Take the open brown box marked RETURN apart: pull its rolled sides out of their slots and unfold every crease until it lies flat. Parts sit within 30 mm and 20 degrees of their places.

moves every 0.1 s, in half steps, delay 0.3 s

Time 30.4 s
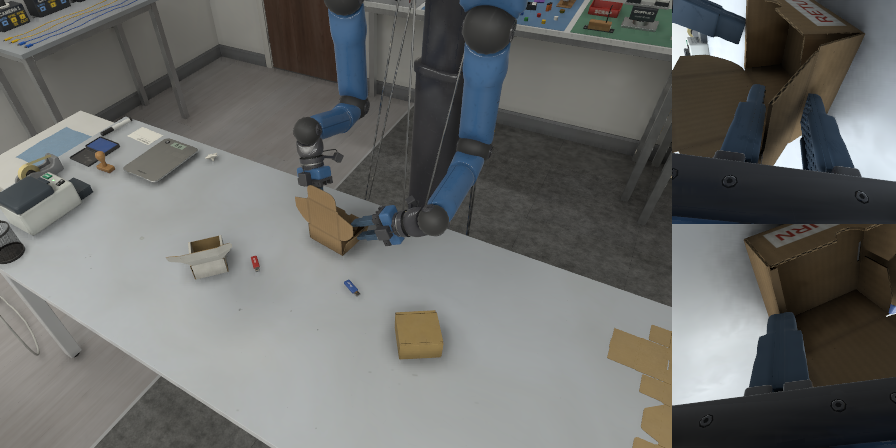C543 R474734509509590458572465440000e502702603 L500732487421547539536588469032e585701534

L551540452475500471500
L544536459475500468500
L536532466475500468500
L532522470475500471528
L530484471475500471500
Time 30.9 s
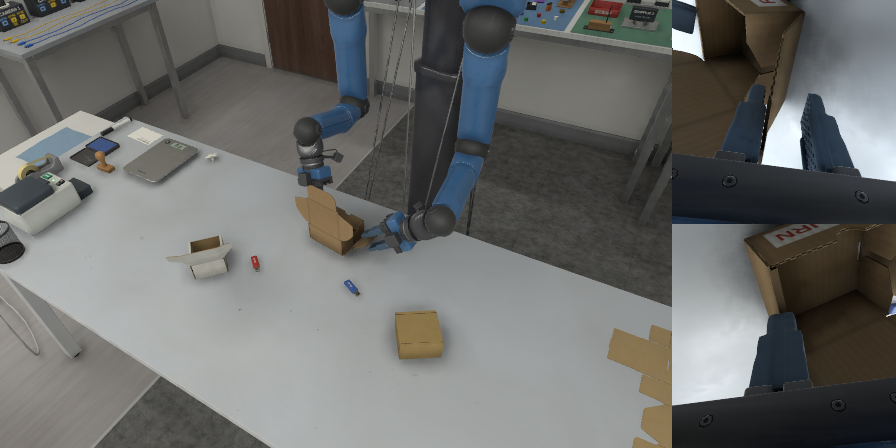C543 R474734509509590458572465440000e502702603 L508738480428562532548577459032e583702533

L528442474478500471500
L506418494481500474500
L484416515482500478500
L481446515489500488500
hold
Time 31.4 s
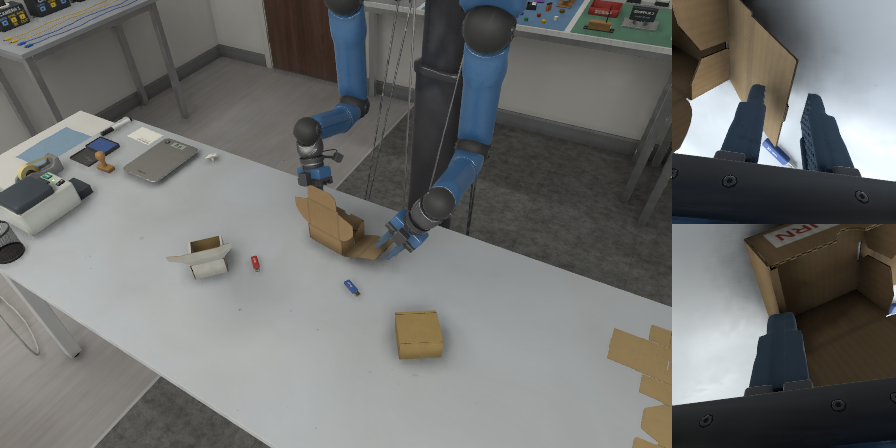C543 R474734509509590458572465440000e502702603 L518736472449585515566550444034e584702533

L497502497501500499500
hold
hold
hold
L467492526493500490500
